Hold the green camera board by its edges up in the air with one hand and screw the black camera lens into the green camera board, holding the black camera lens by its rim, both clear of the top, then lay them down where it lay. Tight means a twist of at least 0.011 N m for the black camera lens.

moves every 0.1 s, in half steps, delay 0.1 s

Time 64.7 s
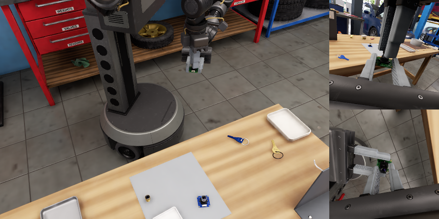C545 R522631434500600500543500410019e474536404 L521636432480500402402500520031e565627555

R500500500500380500500
R500500500500382500500e498500500
R500500500500382500500
R500500500500382500500
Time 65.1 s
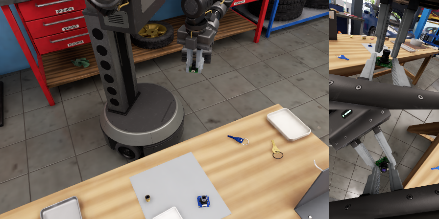C545 R522631434500600500596500472019e474536404 L521636432480500402402500520031e565627555

R500498500500382500500e500498500
R500498500500382500500
R500500500500382500500
R500500500500382500500
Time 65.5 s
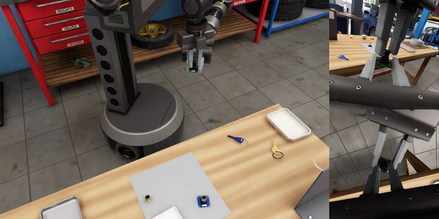C545 R522631434500600500585500552019e474535405 L521636432480500402402500520031e565627555

R500500502500380500500e498500498
R500500502500382500500
R498500500500382500500
R500500500500382500500
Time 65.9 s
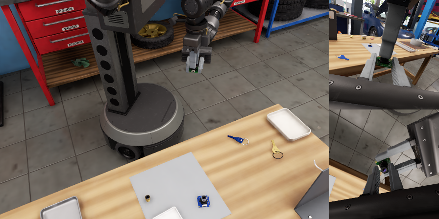C545 R522631434500600500519500598019e474534405 L521636432480500402402500520031e565627555

R500500502500380500500e498500498
R500500500500382500500
R500500500502382500500
R500500500502382500500
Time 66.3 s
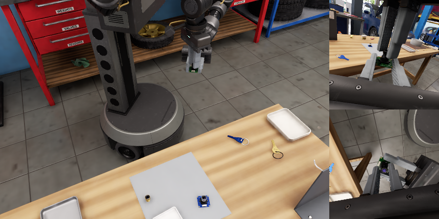C545 R522631434500600500440500580019e474534405 L521636432480500402402500520031e565627555

R500498500500380500500e498500500
R500498500500380500500
R500500500500382500500
R500500500500382500500
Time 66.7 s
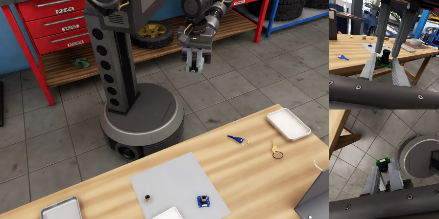C545 R522631434500600500400500508019e474534406 L521636432480500402402500520031e565627555

R500500502500382500500e500498500
R500498502500382500500
R500500500500406500497
R500500500500452500500
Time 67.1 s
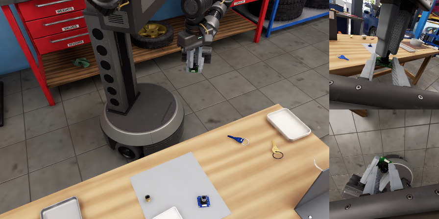C545 R522631434500600500423500436019e474533406 L521636432480500402402500520031e565627555

R500500500500486500500
R500500500500498500497
hold
R500500500500502500497
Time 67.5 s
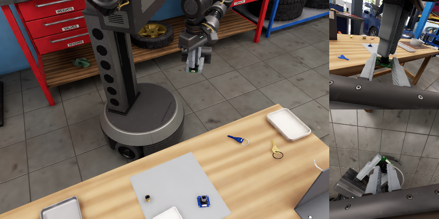C545 R522631434500600500428500431014e474533406 L521636432480500402402500520031e565627555

hold
hold
R500500500500526500497
R500500500500574500500e501504496
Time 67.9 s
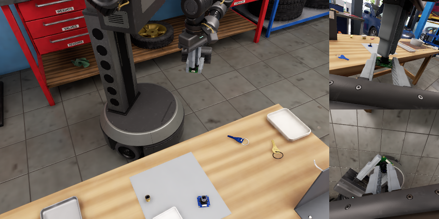C545 R522631434500600500423500436013e474533406 L521636432480500402402500520031e565627555

R500500500500612500500
R500500500500624500500
R500500500500626500500e498506498
R500498500500628500500
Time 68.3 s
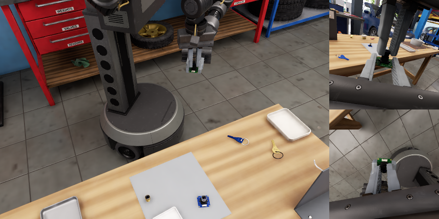C545 R522631434500600500401500512013e474533406 L521636432480500402402500520031e565627555

R500500500500628500500
R500500500500628500500e501502496
R500500500500626500500
R500500500498628500500
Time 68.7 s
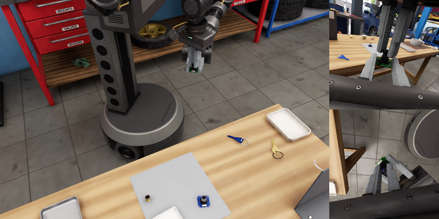C545 R522631434500600501448499586013e474534405 L522636432480500402402500520031e565627555

R500500500498628500500e501506496
R500500500500628500500
R500500500500628500500
R500500500500626500500
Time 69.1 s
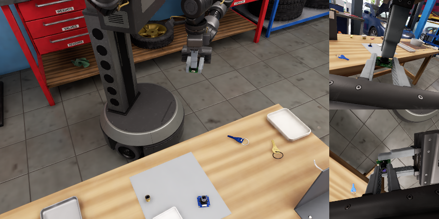C545 R522631434500600500535500594013e474535405 L521636431480500402402500520031e565627555

R500500500498628500500e500504498
R500500500500628500500
R500500500500628500500
R500500500500628500500
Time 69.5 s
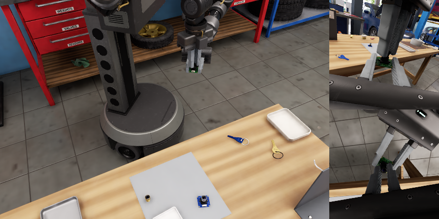C545 R522631434500600500595500531013e473535404 L521636431480500402402500520031e565627555

R500500500500628500500e502504498
R500500500500628500500
R500500500500628500500
R500500500500628502500e502504498
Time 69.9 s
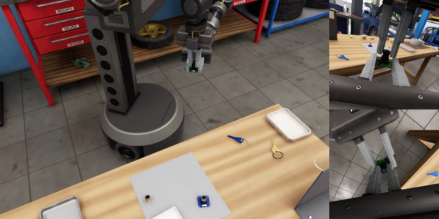C545 R522631434500600500584500445013e474536404 L521636431479500402402500521031e565627555

R500500500500628500500
R500500500500628500500
R500500500500626500500e500504498
R500500500500628500500
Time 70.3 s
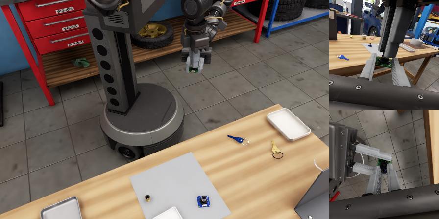C545 R522631434500600500509500400013e474536404 L521636431480500402402500520031e565627555

R500500500500602500500
R500500500500554500500
hold
hold
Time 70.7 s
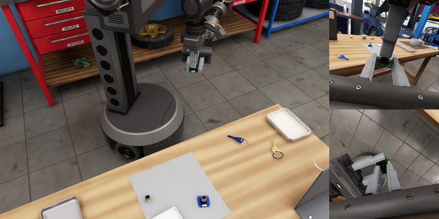C545 R522631434500600500463500407013e474536404 L521636432480500402402500520031e565627555

hold
R500500500500500500506
hold
hold
hold
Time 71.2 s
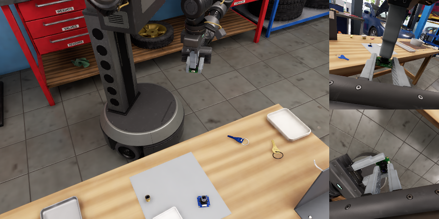C545 R522631434500600500463500407019e474536404 L521636432480500402402500520031e565627555

R500498500500474500500
R500498500500430500500e502502498
R500500502500396500500
R500500502500384500500
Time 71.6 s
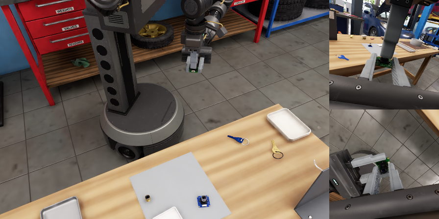C545 R522631434500600500494500400019e474536403 L521636432480500402402500520031e565627555

R500500500500382500500e500498502
R500498500500382500500
R500500500500382500500
R500500500498382500500e500498500
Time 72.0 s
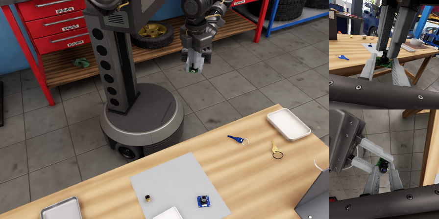C545 R522631434500600500570500428019e474536404 L521636432480500402402500520031e565627555

R500500500498382500500
R498500500500382500500
R500500500500382500500
R500500500500382500500e500500500
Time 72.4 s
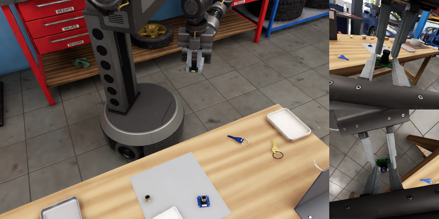C545 R522631434500600500600500503019e474535404 L521636432480500402402500520031e565627555

R500498502500382500500
R500500502500380500500
R500500500500382500500e500498500
R500500500500382500500
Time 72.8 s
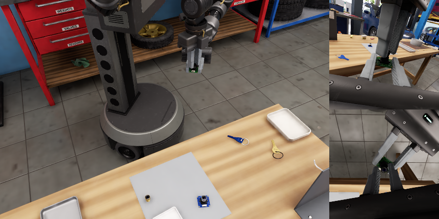C545 R522631434500600500564500577019e474535405 L521636432480500402402500520031e565627555

R500500500500382500500
R500500500500382500500e498500500
R500498500500382500500
R500500500500382500500
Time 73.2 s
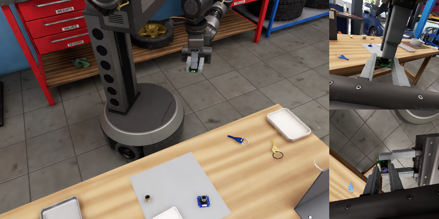C545 R522631434500600500487500599019e474535405 L521636432480500402402500520031e565627555

R500500502500380500500
R500500502500382500500e500500498
R500498500500382500500
R500500500500382500500
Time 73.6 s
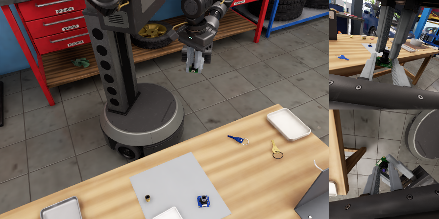C545 R522631434500600500418500557019e474534405 L521636432480500402402500520031e565627555

R500500500500382500500
R500498500500382500500e498500500
R500498500500382500500
R500500500500382500500
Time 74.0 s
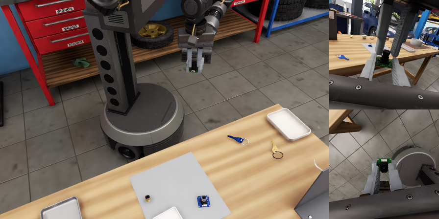C545 R522631434500600500403500477019e474533406 L521636432480500402402500520031e565627555

R500500500500408500497
R500500500500452500500
hold
R500500500500498500497
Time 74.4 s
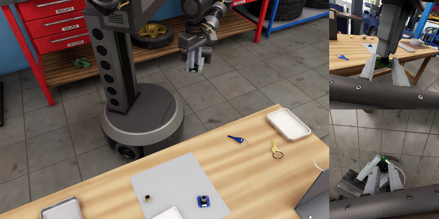C545 R522631434500600500427500431016e474533406 L521636432480500402402500520031e565627555

hold
R500500502500500502497
hold
hold
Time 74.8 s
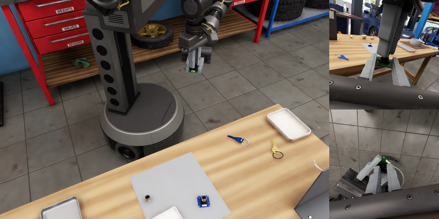C545 R522631434500600500428500431014e474533406 L521636432479500402402500521031e565627555

R498500500500526500500e497506496
R498500500500570500500
R498500500500604500500
R500498500500616500500e501504496
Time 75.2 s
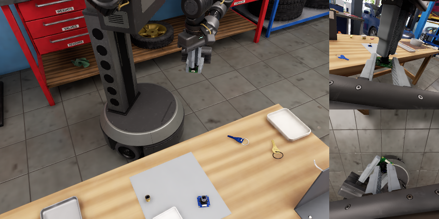C545 R522631434500600500410500456013e474533406 L521636432479500402402500521031e565627555

R500500502500618500500
R500500500500620500500
R500500500500618500500
R500498500500618500500e498506498
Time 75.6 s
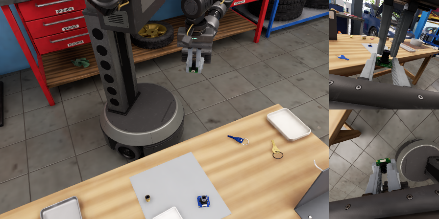C545 R522631434500600500407500537013e474533406 L521636432480500402402500520031e565627555

R500500502500618500500
R500500500500620500500
R500500500498620500500e502502498
R500498500498618500500
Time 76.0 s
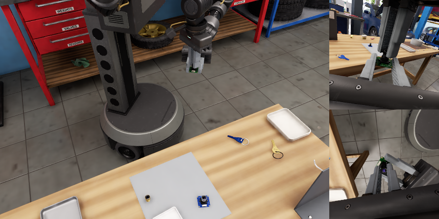C545 R522631434500600500465500594013e474534405 L522636431480500402402500520031e565627555

R500500500500618500500
R500500500500618500500
R500500500500618500500e501506496
R500500500498618500500
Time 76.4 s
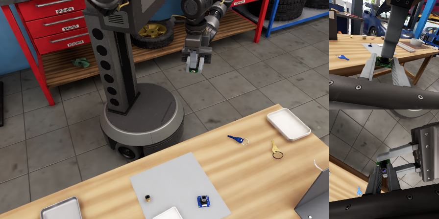C545 R522631434500600500546500589013e474535405 L521636431480500402402500520031e565627555

R500500500500618500500
R500500500500618500500
R502498500500620500500e501506496
R500498500498618500500
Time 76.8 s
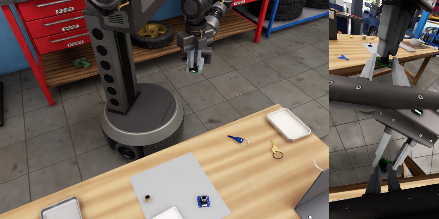C545 R522631434500600500597500525013e474535404 L521636431480500402402500520031e565627555

R500500498498618500500
R500500498500618500500
R500500500500618500500e501506496
R500500500500618500500
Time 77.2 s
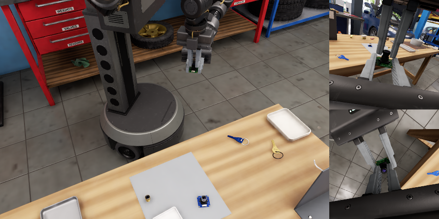C545 R522631434500600500584500446013e474536404 L521636431480500402402500520031e565627555

R500500500500620500500
R500500500500618500500
R500498500500618500500e500504498
R498498500500618500500
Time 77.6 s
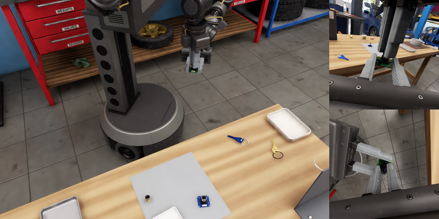C545 R522631434500600500516500401013e474536404 L521636432479500402402500521031e565627555

R498500500500594500500
R498500500500550500500
hold
hold
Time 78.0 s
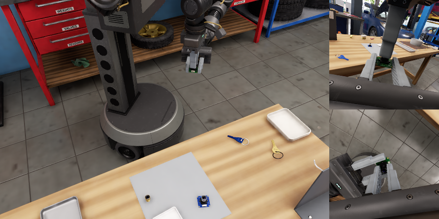C545 R522631434500600500464500407013e474536404 L521636432479500402402500521031e565627555

R500500500
R500500500500500500506
hold
hold
hold
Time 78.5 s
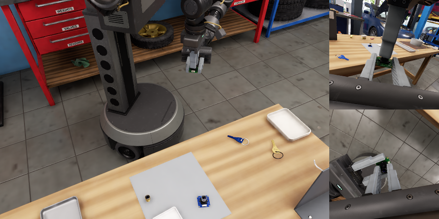C545 R522631434500600500463500407019e474536403 L522636432480500402402500520031e565627555

R500500500500492500500
R500500500500452500500
R500498500500410500500e502502500
R500498502500386500500
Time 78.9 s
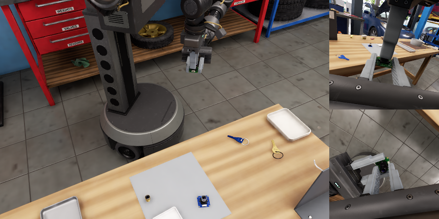C545 R522632434500600500484500401019e474536403 L521636432480500402402500520031e565627555

R500500502500382500500
R500500500500382500500e502500502
R500500500500382500500
R500500500500382500500
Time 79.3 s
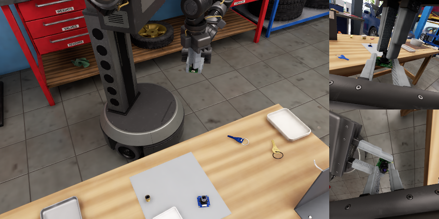C545 R522631434500600500562500421019e474536404 L521636432480500402402500520031e565627555

R500500500498382500500e502498502
R500498500498382500500
R500500500500380500500
R500500500500380500500
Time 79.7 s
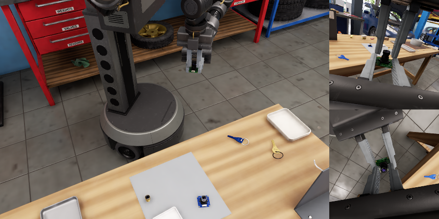C545 R522631434500600500600500493019e474535404 L521636432480500402402500520031e565627555

R500500500500382500500e500500500
R500498502500382500500
R500500502500382500500
R500500500500382500500e500498500
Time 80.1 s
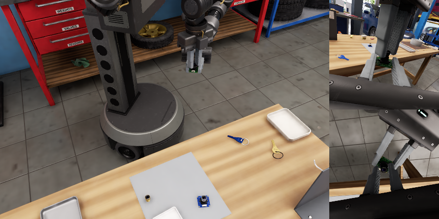C545 R522631434500600500572500569019e474535405 L521636432480500402402500520031e565627555

R500500500500382500500
R500500500500382500500
R500500500500382500500e498498500
R500498500500380500500
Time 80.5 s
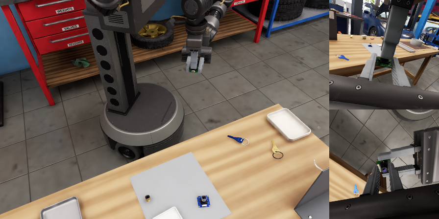C545 R522632434500600500497500600019e474534405 L521636432480500402402500520031e565627555

R500500500500382500500
R500500500500382500500e498500498
R498500502500382500500
R500500500500382500500
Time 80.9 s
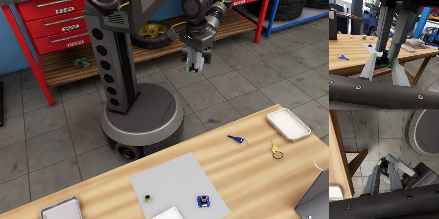C545 R522631434500600500424500565019e474534405 L521636432480500402402500520031e565627555

R500500500500382500500
R500498500500382500500e498500500
R500498502500382500500
R500500500500382500500
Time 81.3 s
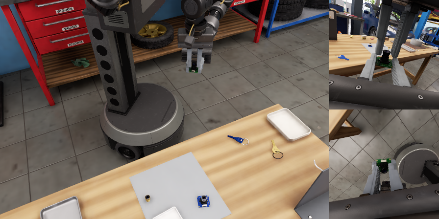C545 R522631434500600500401500487019e474534405 L521636432480500402402500520031e565627555

R500500500500390500497
R500500500500428500500
R500500500500470500500
R500500500500494500497
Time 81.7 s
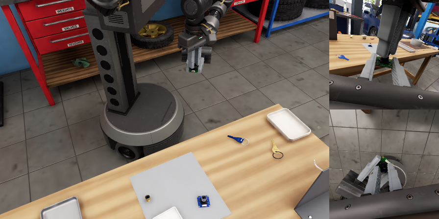C545 R522632434500600500427500431016e474533406 L521636432480500402402500520031e565627555

hold
R500498500500502500497
hold
hold
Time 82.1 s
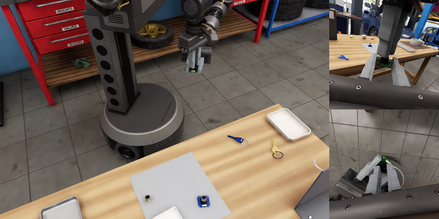C545 R522631434500600500428500431013e474533406 L521636432479500402402500521031e565627555

R500500500500508500500
R500500500500550502500e503506496
R500500502500596502500
R500500500500622500500
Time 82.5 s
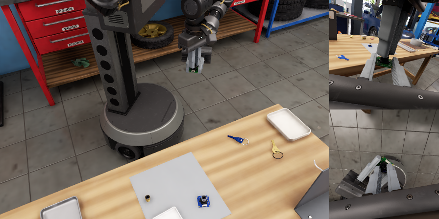C545 R522631434500600500414500449013e474534406 L521636432480500402402500520031e565627555

R500498502500626500500
R498498500500628500500e499504496
R500498500500628500500
R500500500500626500500
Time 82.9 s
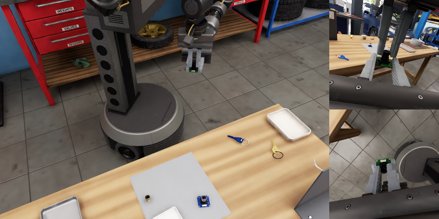C545 R522631434500600500406500535013e474534405 L521635432480500402402500520031e565627555

R500500500500626500500e500504498
R500498502498628500500
R500498500498630500500e501506496
R500500500500628500500
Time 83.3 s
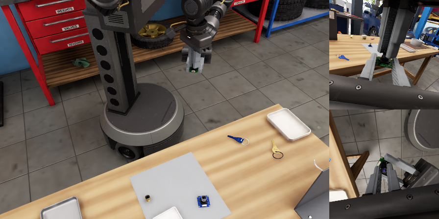C545 R522631434500600500469500595013e474534405 L521636432480499402402500520031e565627555

R500500500500626500500
R500500500500628500500
R500498500498628500500e500504498
R500498500498628500500
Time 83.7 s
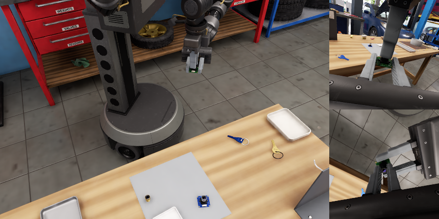C545 R522632434500600500555500584013e474535404 L521636431480500402402500520031e565627555

R500500498500628500500
R500500498500628500500
R500498500500628500500e500504498
R500498500498628500500
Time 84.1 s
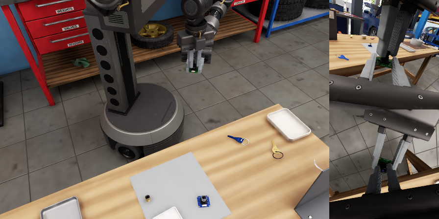C545 R522632434500600500600500509013e474536404 L521636431480500402402500520031e565627555

R500500500498626500500
R500500498500626500500e502504498
R500500500500626500500
R500500500500628500500e501506496
